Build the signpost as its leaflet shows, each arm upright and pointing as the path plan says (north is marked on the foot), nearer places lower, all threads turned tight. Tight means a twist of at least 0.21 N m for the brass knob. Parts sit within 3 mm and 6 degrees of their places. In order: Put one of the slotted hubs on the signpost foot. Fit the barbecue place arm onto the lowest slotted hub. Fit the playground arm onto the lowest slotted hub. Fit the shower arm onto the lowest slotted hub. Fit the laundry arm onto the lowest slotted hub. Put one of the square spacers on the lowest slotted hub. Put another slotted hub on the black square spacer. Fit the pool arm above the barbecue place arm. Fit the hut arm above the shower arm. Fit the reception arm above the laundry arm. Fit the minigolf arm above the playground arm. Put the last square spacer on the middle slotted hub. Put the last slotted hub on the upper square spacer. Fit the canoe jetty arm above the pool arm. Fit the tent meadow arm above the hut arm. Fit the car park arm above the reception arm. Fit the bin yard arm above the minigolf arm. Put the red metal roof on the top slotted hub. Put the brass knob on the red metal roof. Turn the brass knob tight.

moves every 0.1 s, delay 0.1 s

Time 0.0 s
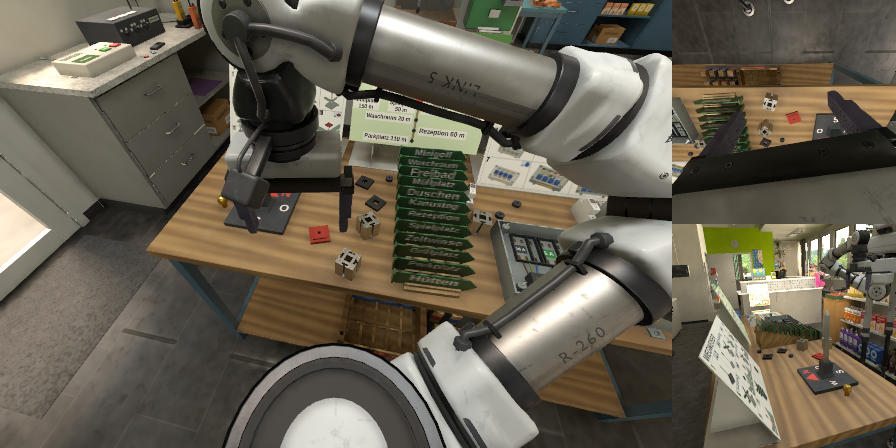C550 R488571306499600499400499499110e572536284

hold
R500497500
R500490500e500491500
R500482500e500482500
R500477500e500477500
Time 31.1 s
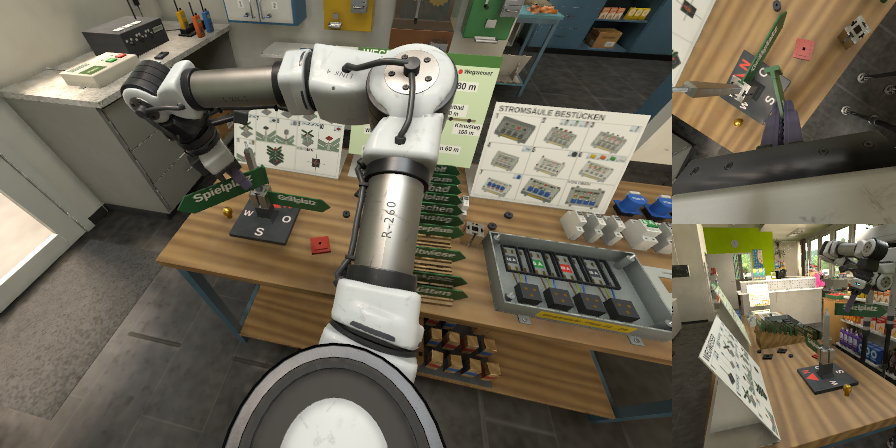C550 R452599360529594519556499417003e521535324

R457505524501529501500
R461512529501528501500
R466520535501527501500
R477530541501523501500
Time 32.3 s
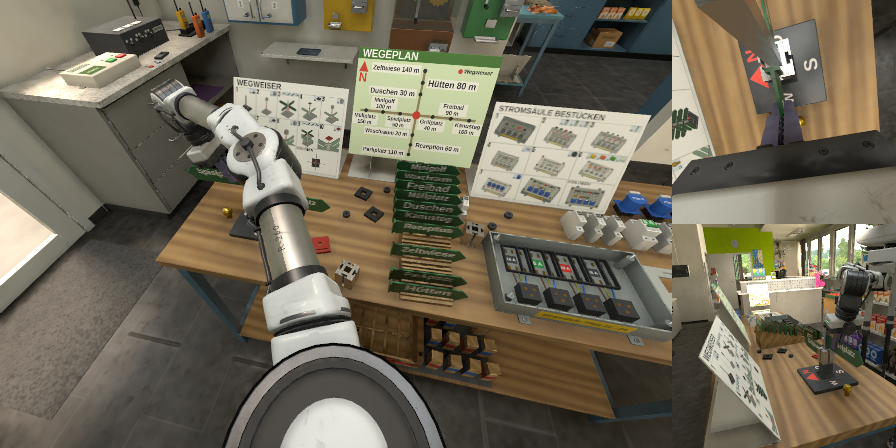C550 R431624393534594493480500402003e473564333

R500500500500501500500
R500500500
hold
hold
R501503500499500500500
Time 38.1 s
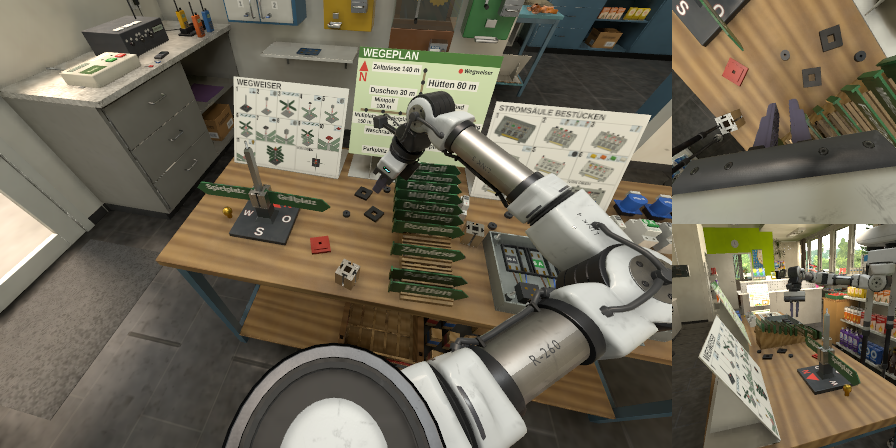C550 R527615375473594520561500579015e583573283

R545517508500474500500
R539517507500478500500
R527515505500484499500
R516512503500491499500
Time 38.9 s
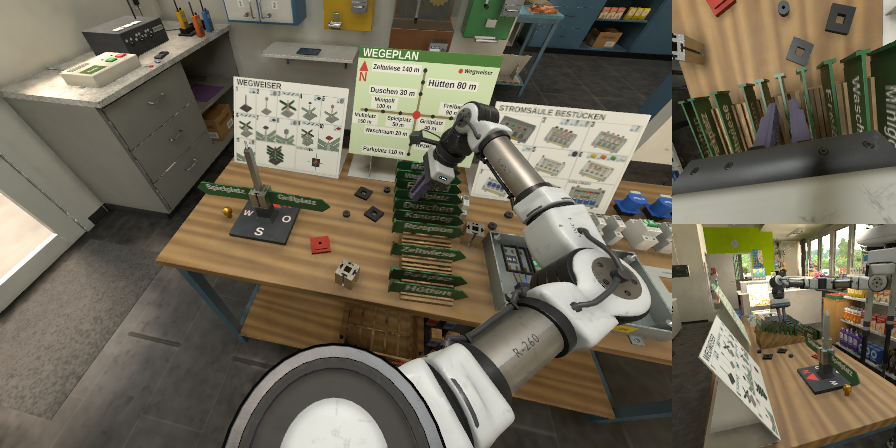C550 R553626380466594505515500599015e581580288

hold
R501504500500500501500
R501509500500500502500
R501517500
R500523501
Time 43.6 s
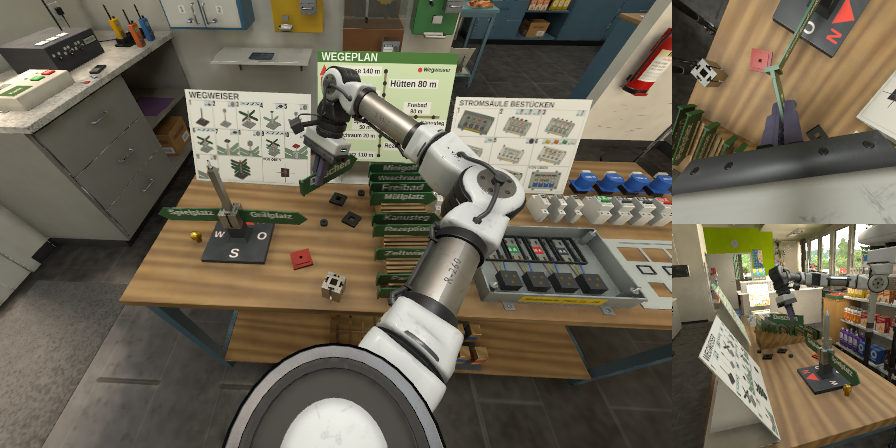C550 R488615379473594478435499576003e555570319

hold
hold
hold
hold
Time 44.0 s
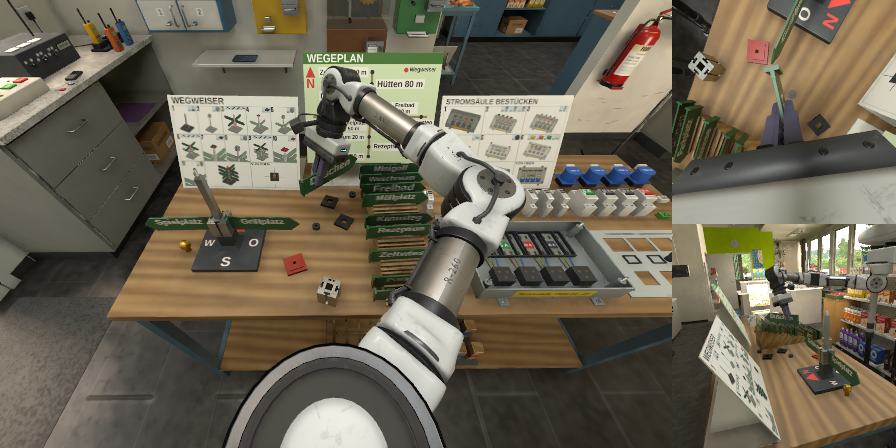C550 R488614379473594478435499576003e554570319

hold
hold
R496494500500498500500
R488488501500496500500
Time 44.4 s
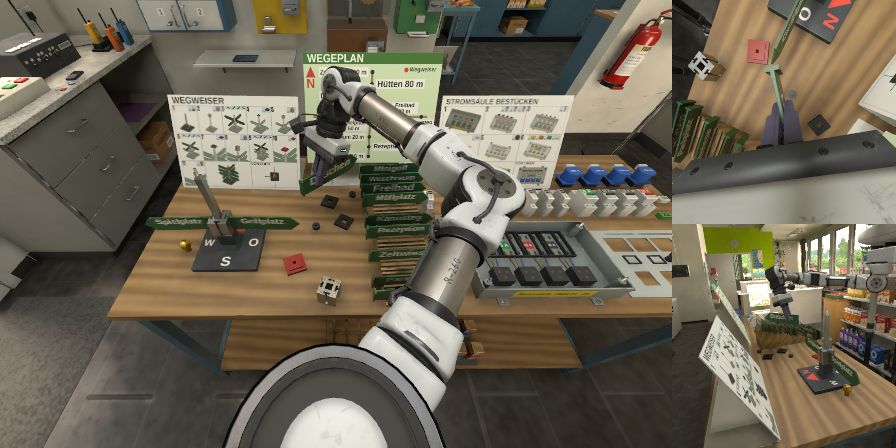C550 R488614379473594478434499576003e554570319

R471487503501490499500
R456490504501484499500
R445496505500479499500
R441503506500478500500
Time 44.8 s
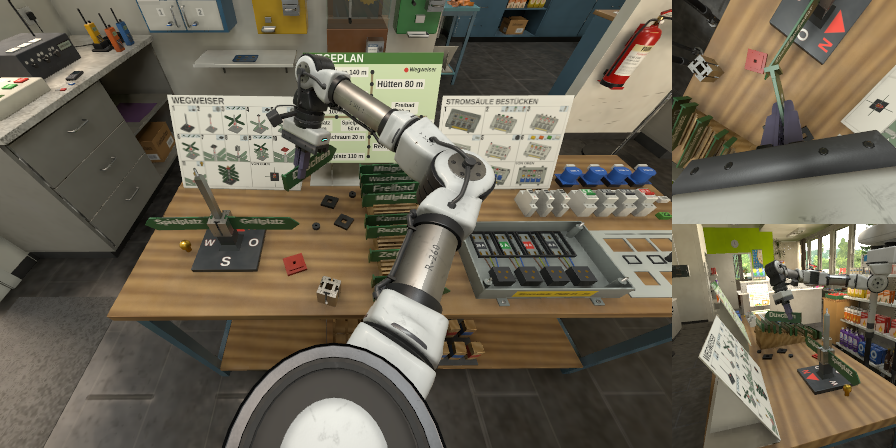C550 R474610381478594474422499563003e545568325

R440509506500477500500
R441513506500476500500
R441515505500476500500
R442517503500477500500
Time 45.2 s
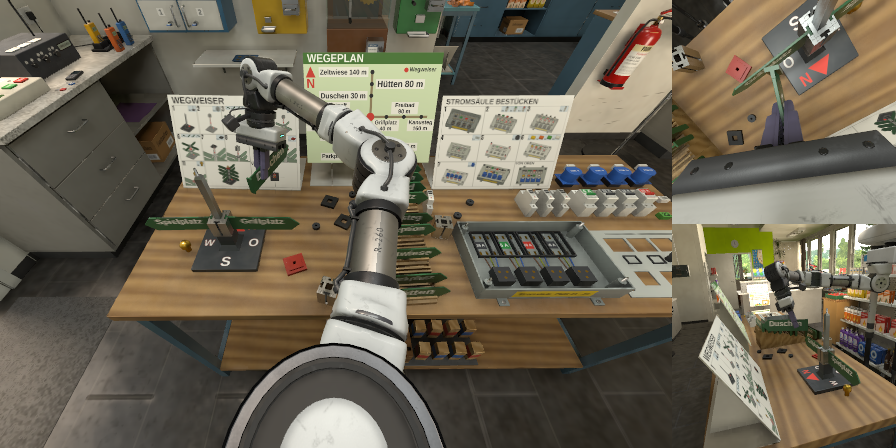C550 R450614383488594467406500533003e520568335

R445519499501479500500
R452519495501481500500
R467515492501487500500
R483511491501493500500
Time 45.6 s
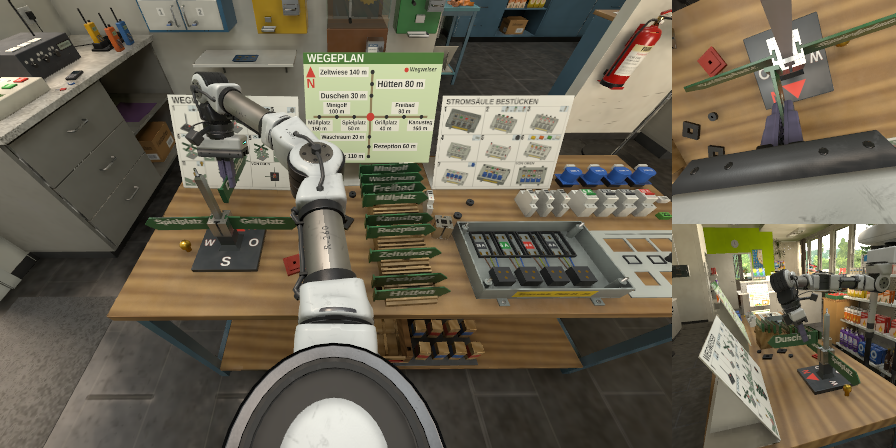C550 R428622382499594465400500504003e493571337

R494506494
hold
R500500500500500500500
hold
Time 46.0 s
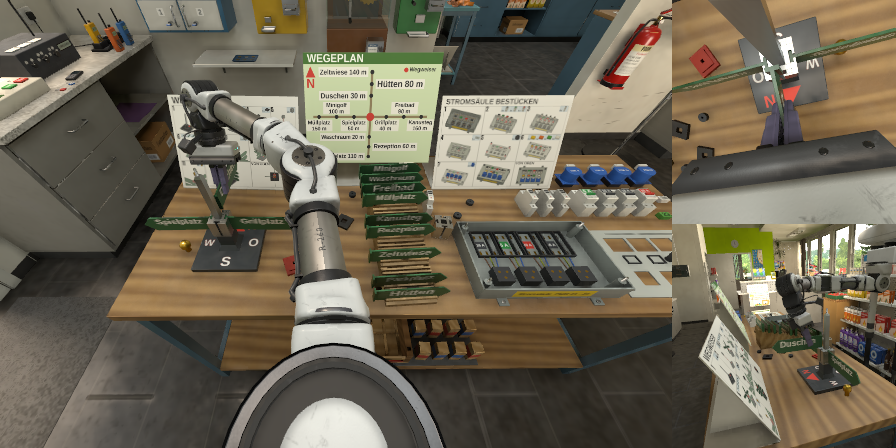C550 R425624380500594466400500501003e489573337

hold
R498500499499499500500
R496501499
R497502499
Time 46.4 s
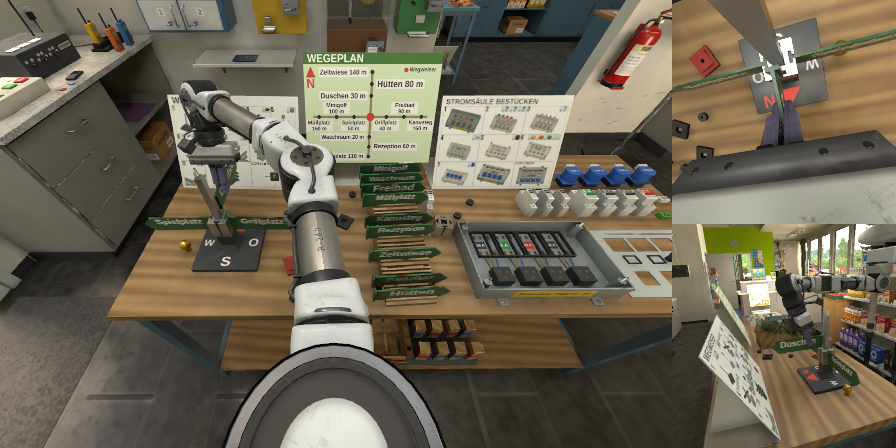C550 R425624380500594465400500500003e489573337

R499503500
R500503500
R500504500
R500504500
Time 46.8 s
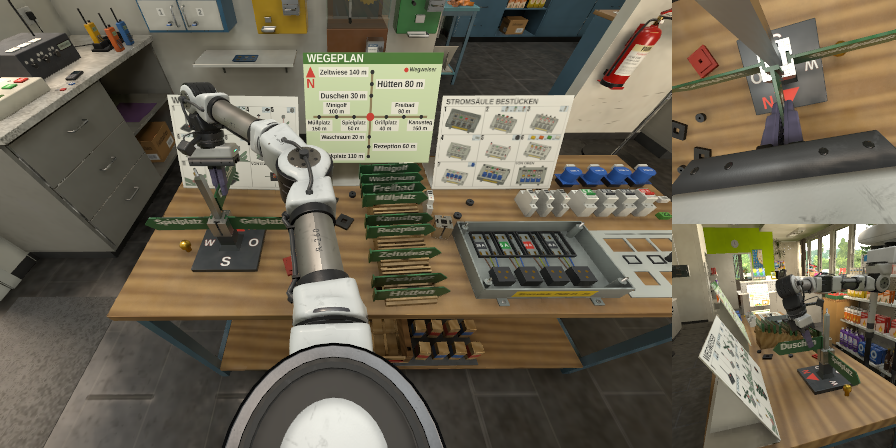C550 R424625380500594465400500499003e488573337

R500504500
R500503500
hold
hold
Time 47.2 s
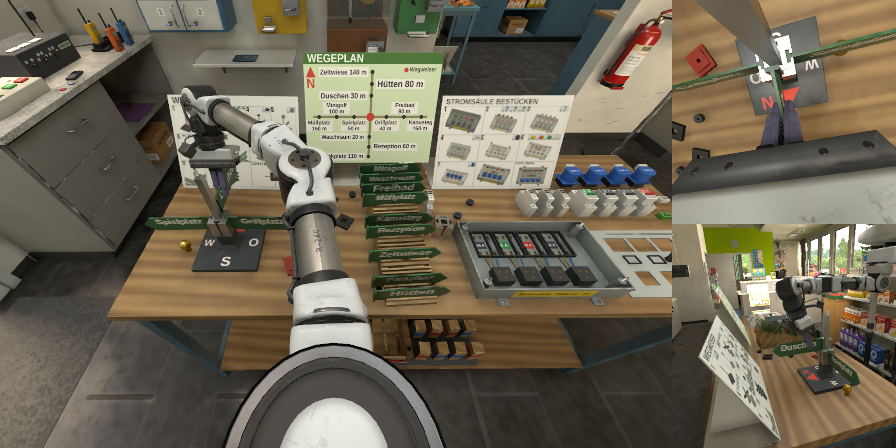C550 R424627380500594465400500499003e488574337

hold
R500506500
R500513500
R500518500
R500519500
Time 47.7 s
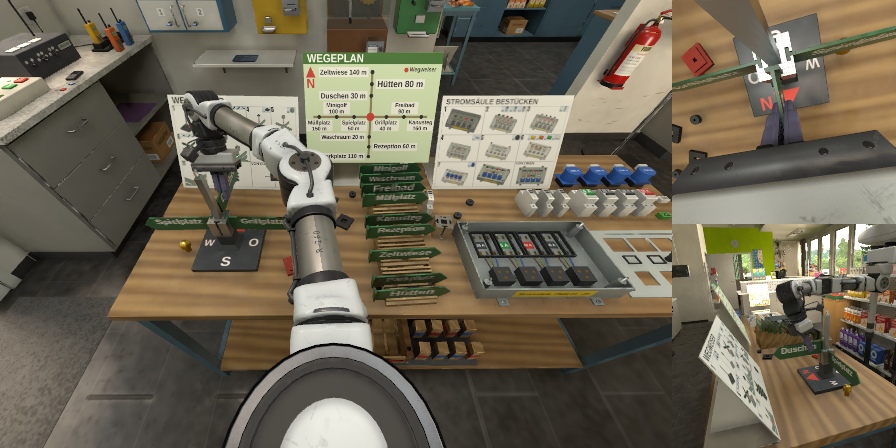C550 R424630380500594465400500500003e488575337

R500517500
R500515500
R500510500
R500506500500500501512
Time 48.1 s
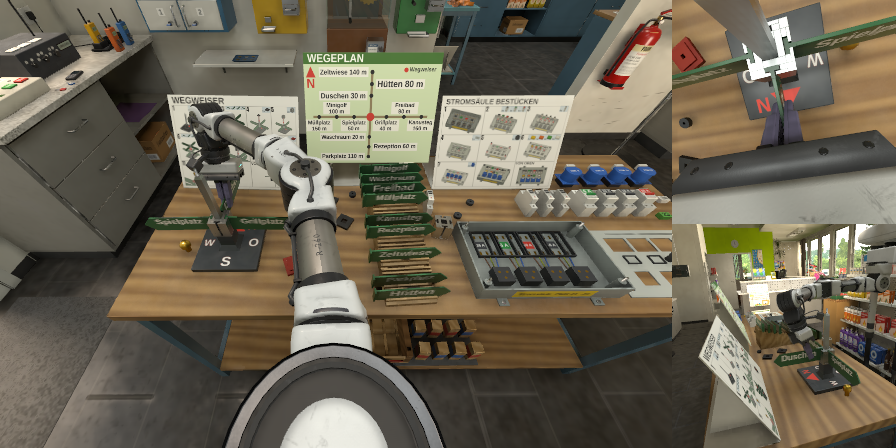C550 R424637380500594465400500499003e488579337

R500503500
hold
hold
hold
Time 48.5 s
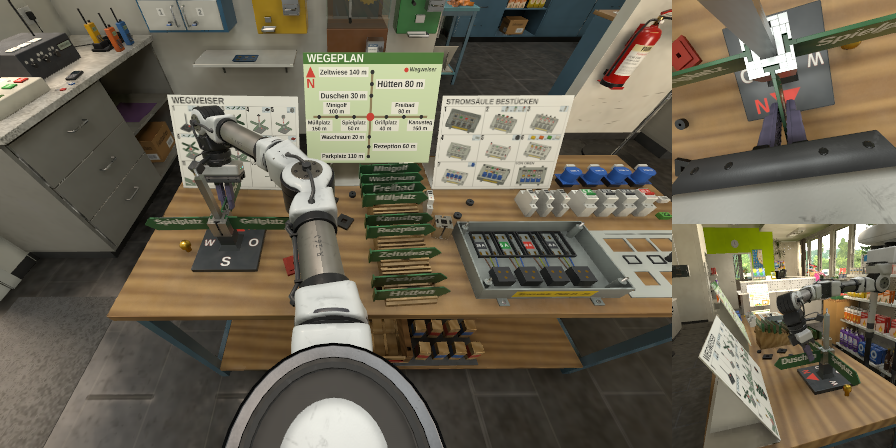C550 R424638380499594465400499499015e489580337

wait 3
R500493502
R500484506
R500472510
R502465512
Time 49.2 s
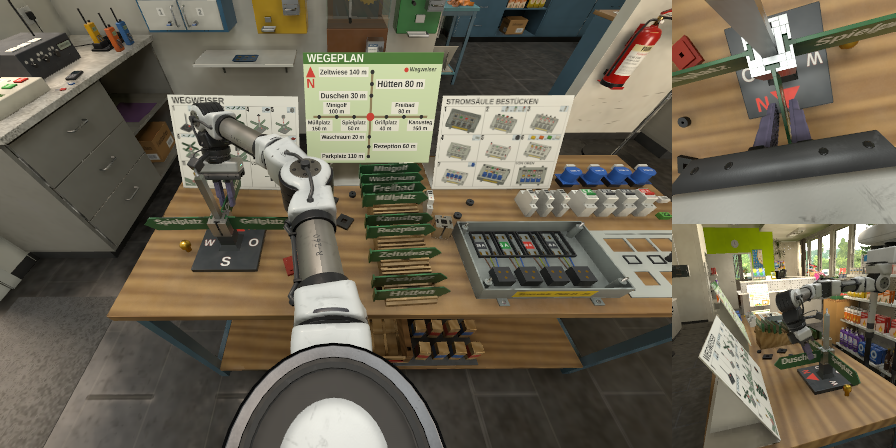C550 R424635381499594465400499500015e487578337

R515470511500506500500
R530480508500512499500
R546486508501517499500
R554486508501520500500
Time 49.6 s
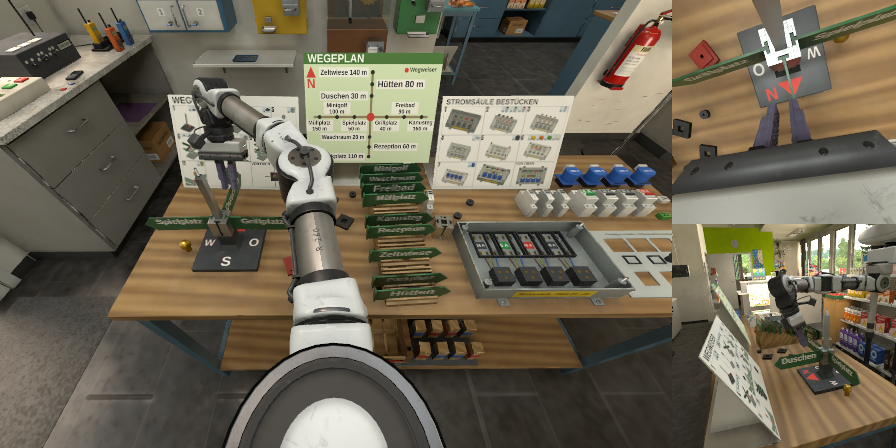C550 R431624385497594465400500508015e491573337

R558487508501523500500
R558488508501524500500
R558489508500523500500
R559491508500523500500
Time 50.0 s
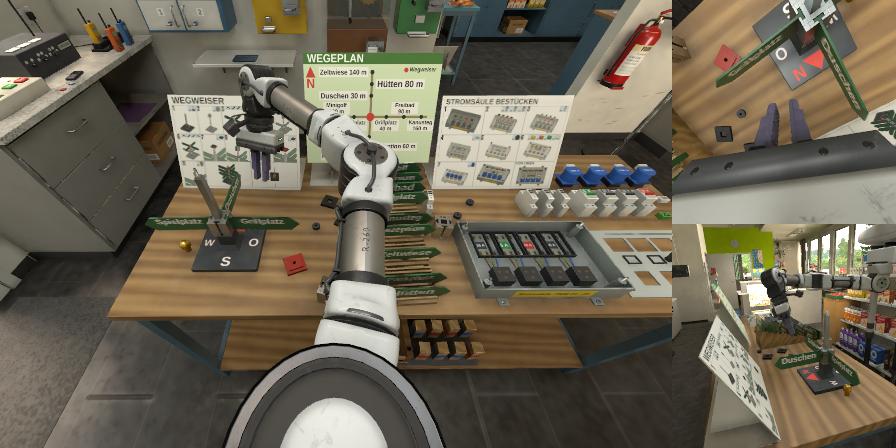C550 R453618389487594470408499538015e517571336

R559493509500523500500
R558493509500524500500
R557494509500524500500
R558496509500524500500
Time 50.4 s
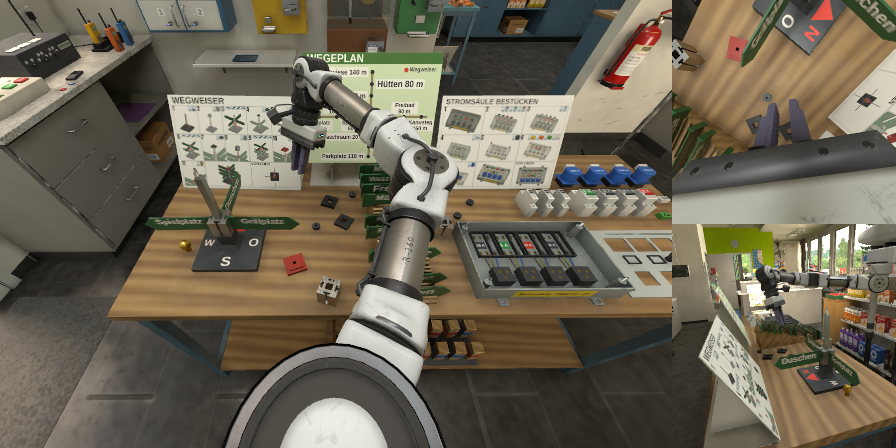C550 R475615392478594475423499564015e537570329

R558498510500524500500
R558499510499525500500
R558501509499525500500
R557504509500524500500e525499481
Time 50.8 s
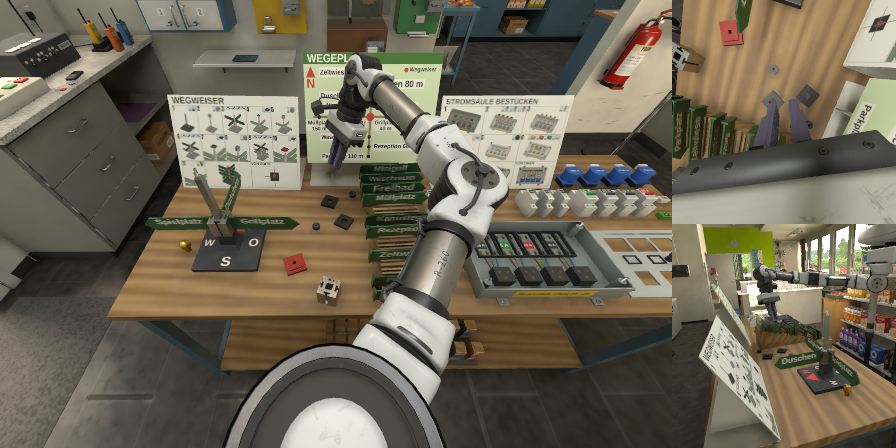C550 R502613396470594485454500589015e551570321

R554507509500523501500e522500482
R548509508500521501500
R535510505500515500500
R520510503500508500500
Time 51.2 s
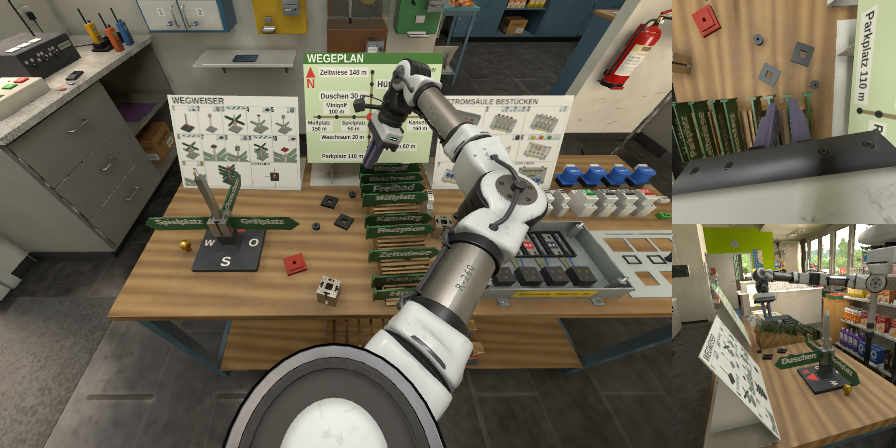C550 R524616400466594495486500599015e560570314

R508506502500503500500
hold
R500500500
hold
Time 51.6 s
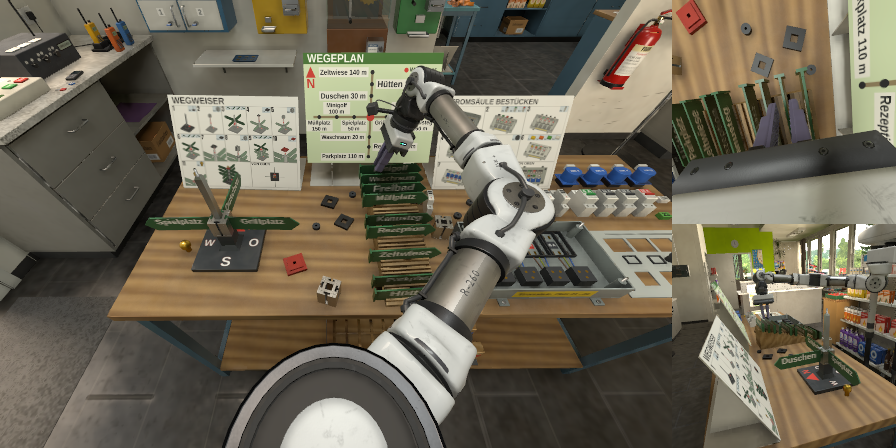C550 R530618400466594498493500600015e562571313

R500501500
R501504500
R501510500500501501500
R501518500
R500525500
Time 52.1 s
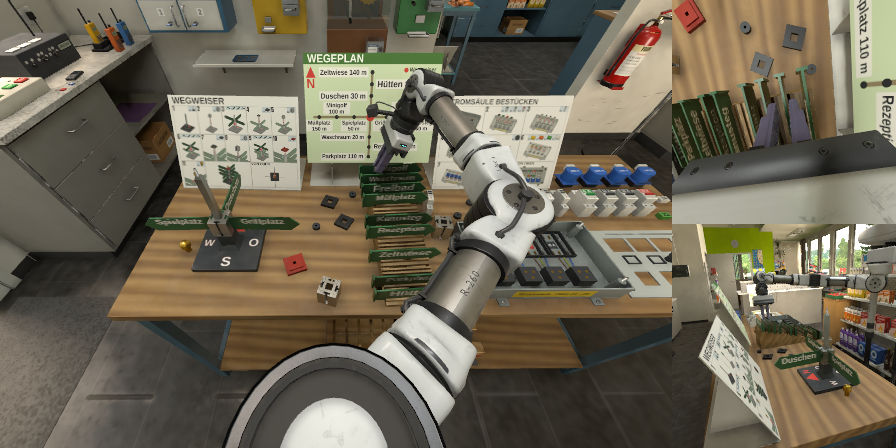C550 R530620400465594498494500600015e562572313

R500527500
R500524501500500500485
R500516500
R500508500
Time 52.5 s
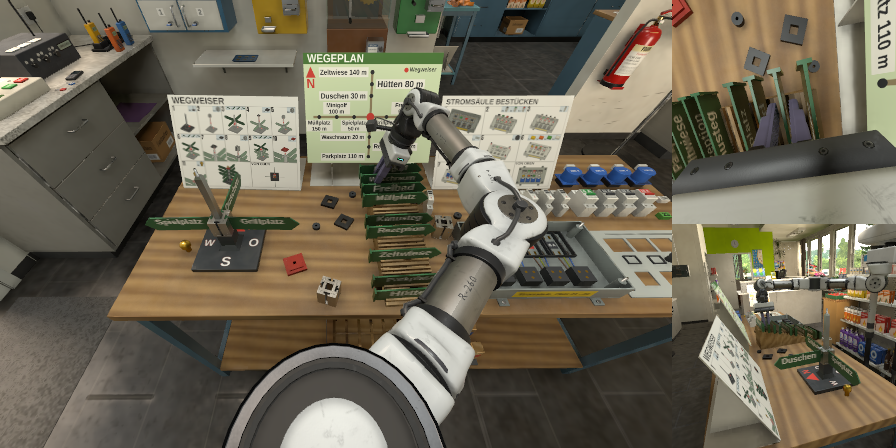C550 R530631400465594498494500600015e563578312

hold
hold
hold
hold
R500492500
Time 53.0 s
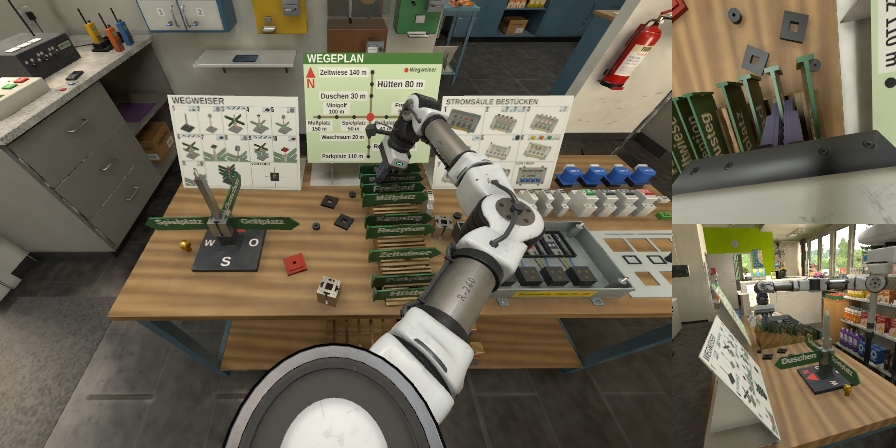C550 R530633400465594498494500600003e563579312

R499481500
R496464497500501500500
R491452492500503500500
R481447484500506501500
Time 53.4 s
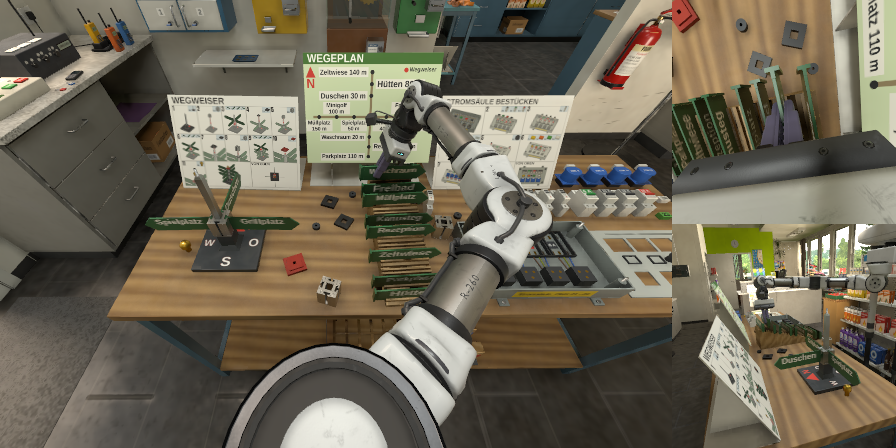C550 R529622399465594498495500600003e563575312

R470451476500510502500
R461463468500513502500
R455474463500516502500
R452486461500517503500
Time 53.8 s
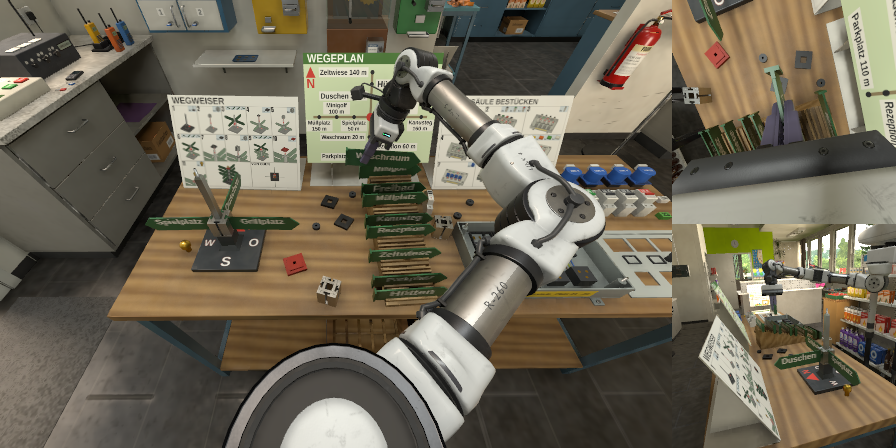C550 R516604389464593504511500599003e568566305

R450493460500518503500
R450499459501518503500
R449502459501518503500
R449503460501519503500
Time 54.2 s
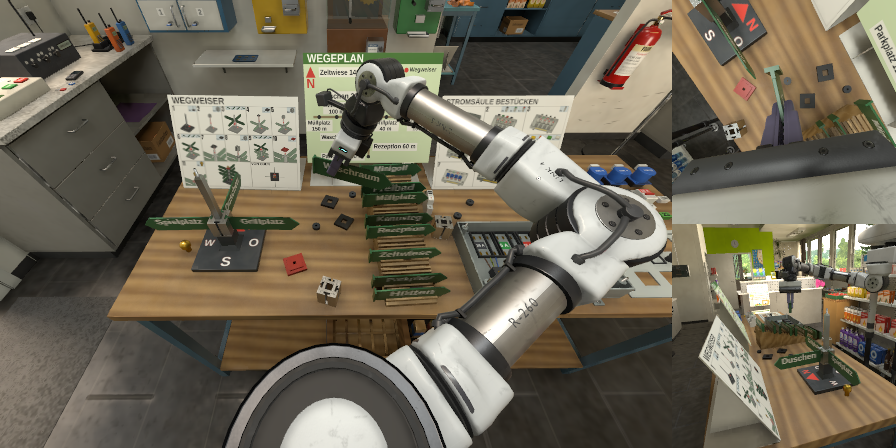C550 R495601372463592515536499593003e574560296

R449503462501520503500
R450503464502522504500
R451503467503523504500e486476508
R453502473504526505500e480484519
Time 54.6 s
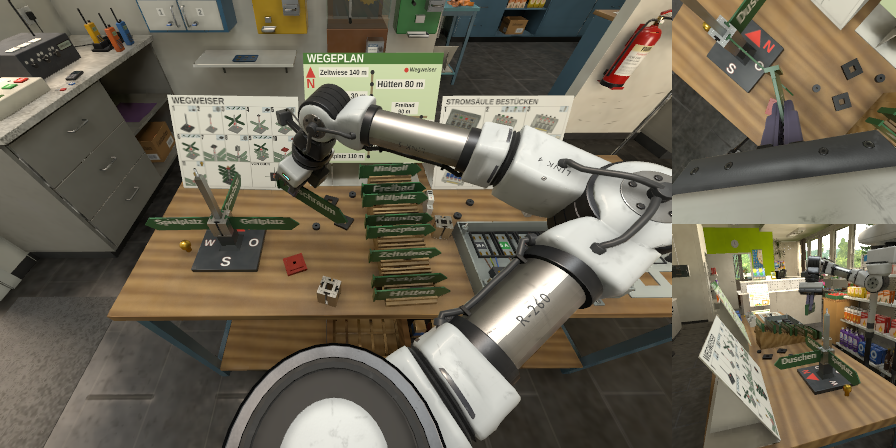C550 R477602358466590526559499581003e573551294

R455502481505530505500e472493532
R457505486504532504500e460499544
R456508488503532503500e446502552
R452514486499529501500e433510557
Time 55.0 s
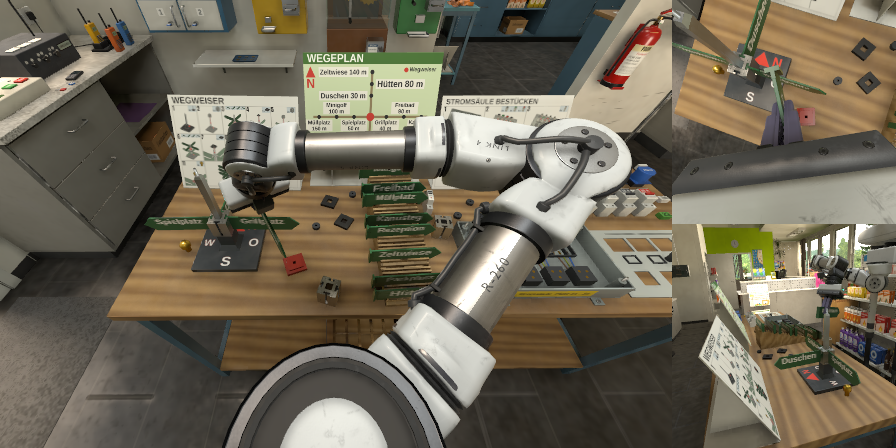C550 R456604349477586545589500546003e561547307

R449519482494525499500e423509552
R448524482491521498500e422507541
R451526487490518498500
R459527499491514499500
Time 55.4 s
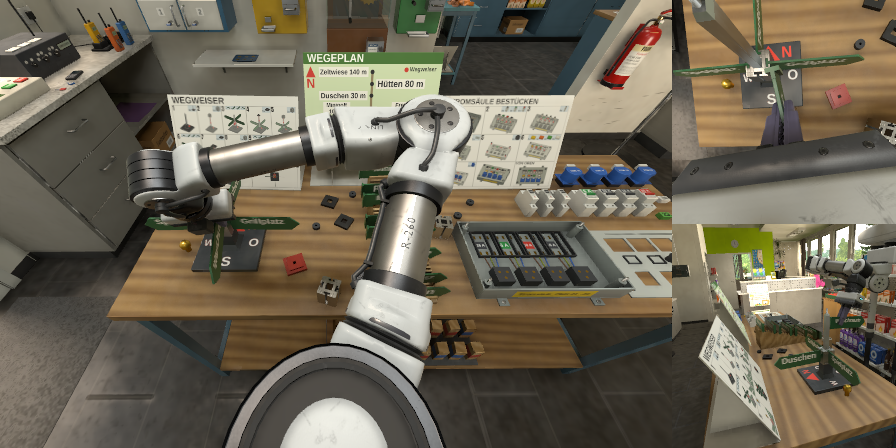C550 R435613342495591542599500513003e531549327

R470526512493510500500
R484520518496505501500
R494512518
R499505511500500501500
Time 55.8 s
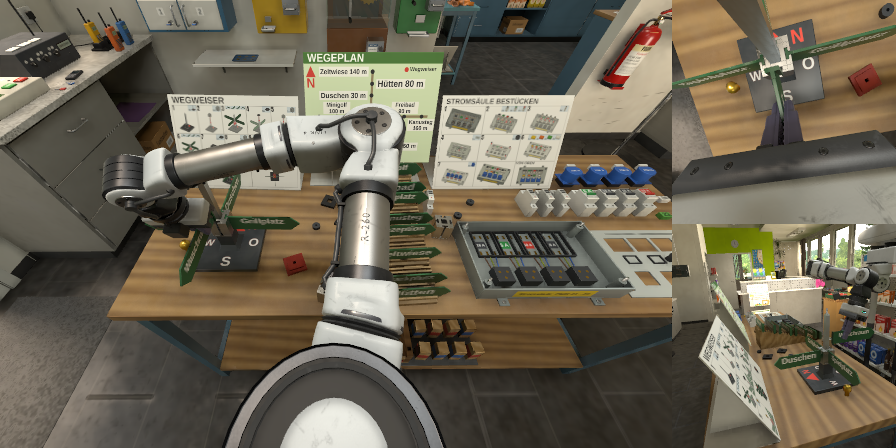C550 R425622347501594534600499500003e513555334

hold
hold
hold
R501502500
R501505499499500500500
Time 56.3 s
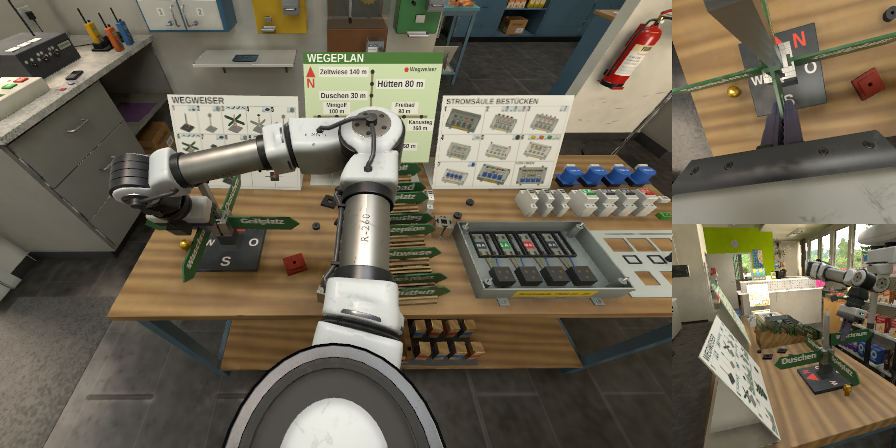C550 R424623348500594534600500500003e514556334

R501505499
R500504500
R500504500
R500505500
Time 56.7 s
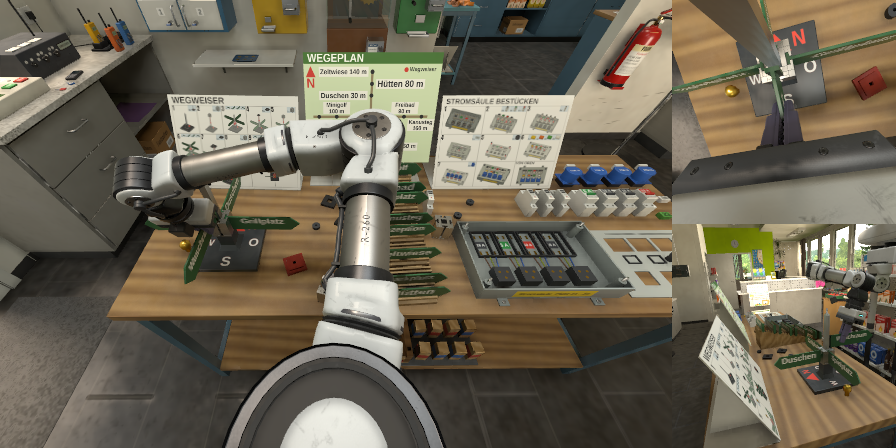C550 R425625348500594533600500500003e514557334

hold
hold
hold
R500506500
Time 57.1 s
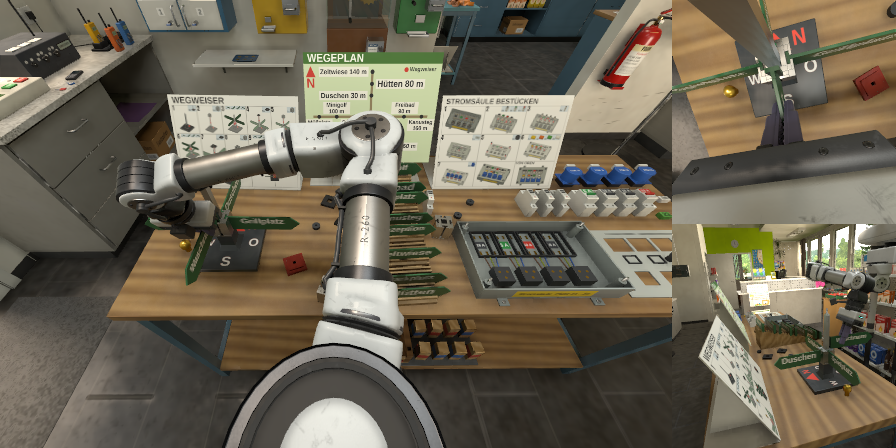C550 R425626348500594533600500500003e514558334

R500513500
R500518500
R500518500
R500517500
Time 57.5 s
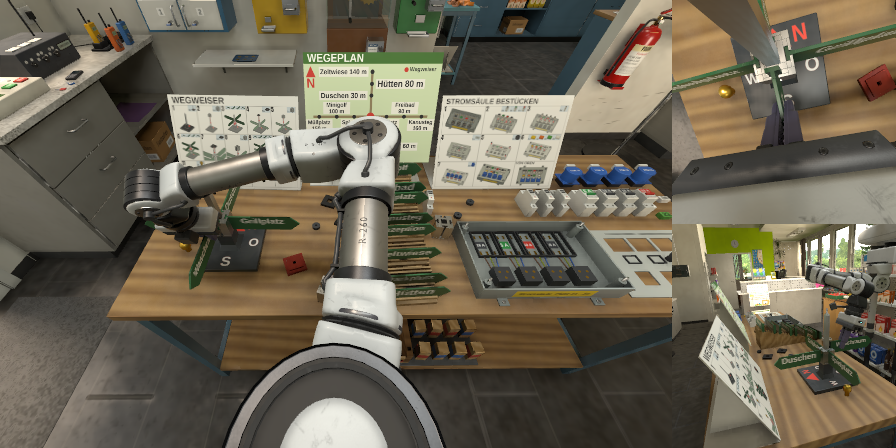C550 R425631348500594533600500500003e513560335

R500515500
R500511500
R500507500500500500512
hold
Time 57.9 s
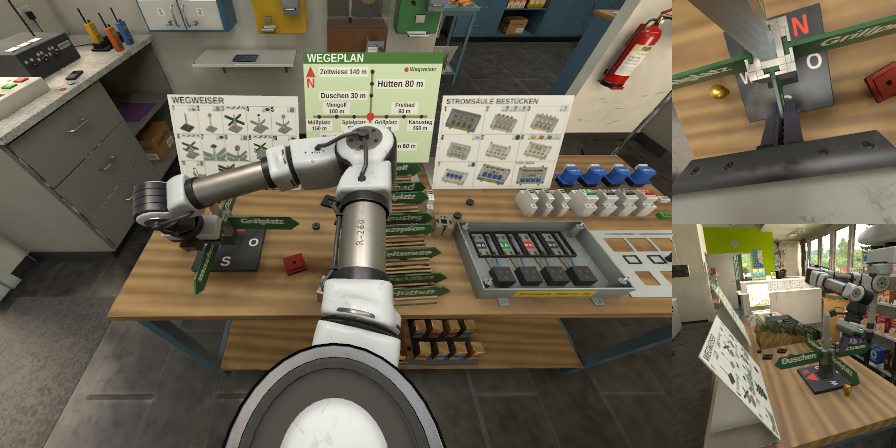C550 R425638348500594533600500500003e513564336

hold
hold
hold
hold
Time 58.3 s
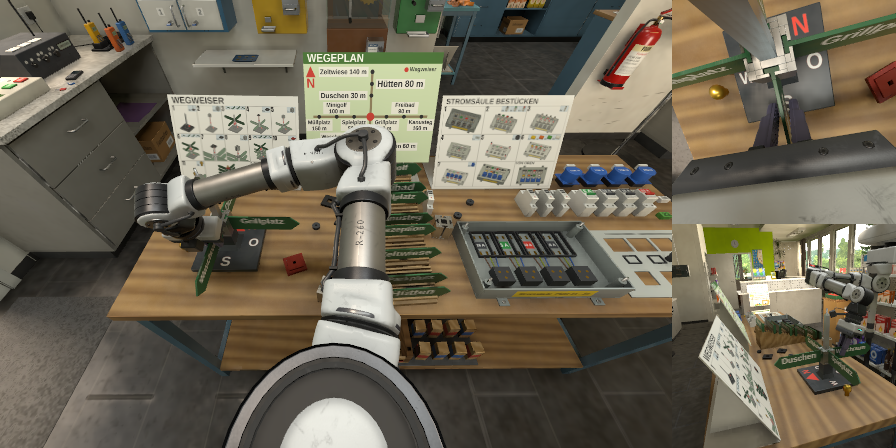C550 R425638348500594533600500500015e513564336

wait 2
R500493498
R500485495
R500474490
R502468488500500500540
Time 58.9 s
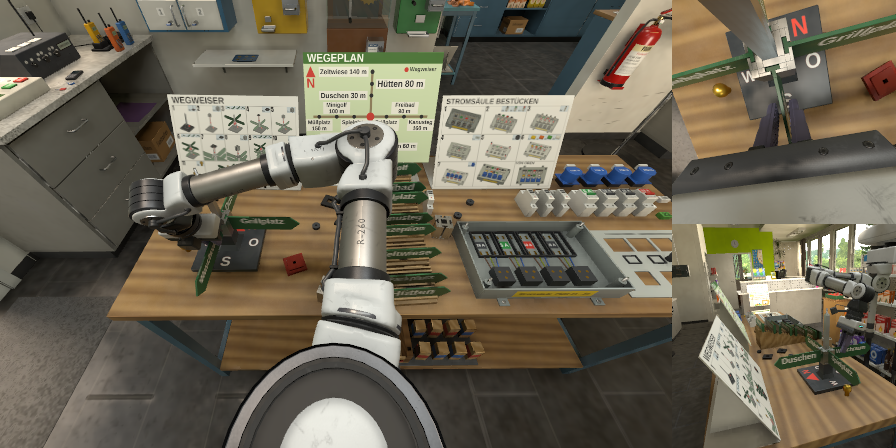C550 R425635347500594533600500500015e513562335

R512472496501500500540
R525482507503501500540
R541490518505502500540
R552492524506503500540
